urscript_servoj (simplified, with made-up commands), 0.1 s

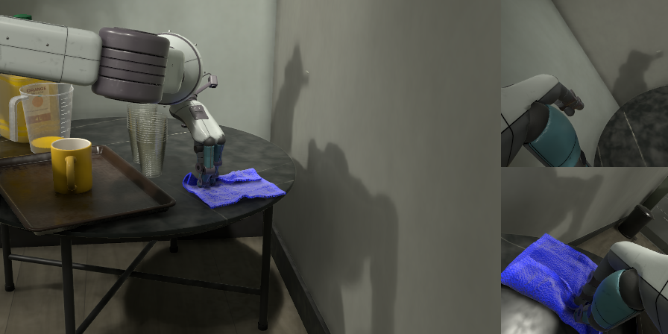R joints 127 40 -95 86 63 -111 149, 866 -323 425, 1 -2 -100, -23 -97 2, 0, tips 21 45 154, 30 65 156, 6 64 155. L joints 126 32 -42 118 50 -115 56, 790 100 856, 14 0 -99, -99 0 -14, 119, tips 21 14 152, 30 -130 154, 6 -130 154. Torso joints 16. Camera -138 -1476 1001, 66 67 -34, 72 -69 4
right: servoj([2.2094, 0.7002, -1.6501, 1.5029, 1.0939, -1.9325, 2.5998])
right: rq_move(255)
right: set_thumb([0.021, 0.045, 0.154])
right: set_index([0.030, 0.065, 0.156])
right: set_middle([0.006, 0.064, 0.155])
left: servoj([2.2010, 0.5593, -0.7354, 2.0542, 0.8808, -2.0124, 0.9814])
left: rq_move(0)
left: set_thumb([0.021, 0.014, 0.152])
left: set_index([0.030, -0.130, 0.154])
left: set_middle([0.006, -0.130, 0.154])
set_torso([0.016])

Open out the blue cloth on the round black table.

right: servoj([2.2104, 0.7021, -1.6491, 1.5043, 1.0938, -1.9350, 2.5976])
right: set_thumb([0.024, 0.076, 0.143])
right: set_index([0.028, 0.045, 0.148])
right: set_middle([0.007, 0.056, 0.150])
